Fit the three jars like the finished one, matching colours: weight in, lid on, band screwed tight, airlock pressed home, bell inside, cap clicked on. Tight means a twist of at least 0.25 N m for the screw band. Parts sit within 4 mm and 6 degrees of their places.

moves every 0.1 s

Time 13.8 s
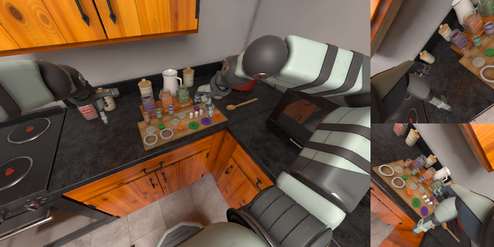C547 R516578344500600499458501591081t513490603i518589604m503590605r489590602e588531299 L426578340500600501543500410081t513510603i518411604m503411605r489410602e439510247

R499499498 L499499498
L497499493
L492499486
R500499498 L484499474
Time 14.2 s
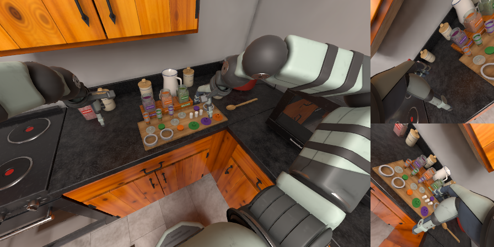C547 R516578344500600499458501591081t513490603i518589604m503590605r489590602e588531299 L423578336500600500542500409081t513510603i518411604m503411605r489410602e438509245

L477499461
L472499453
R499499498 L471499452
L472499454e471499460
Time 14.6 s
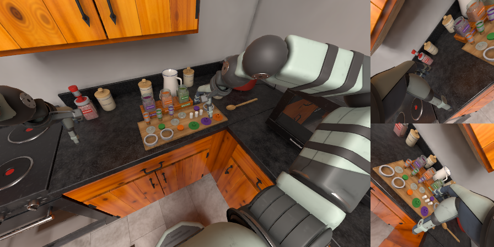C547 R516577344500600499458501591081t513490603i518589604m503590605r489590602e588531299 L411578317500600501543501409081t513510603i518411604m503411605r489410602e431504229

L475500458e448511460
L477500463e440522463
L481499472e455523474
L489499482e473516485
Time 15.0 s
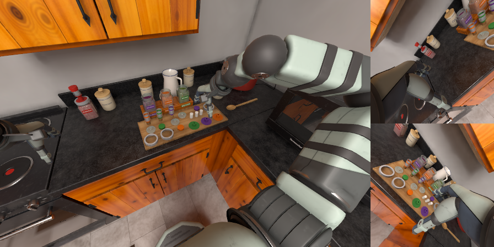C547 R516577345500600499458501591081t513490603i518589604m503590605r489590602e588531300 L403578303501600501543501409081t513510603i518411604m503411605r489410602e410512214

L497499491e488507495
hold
hold
hold
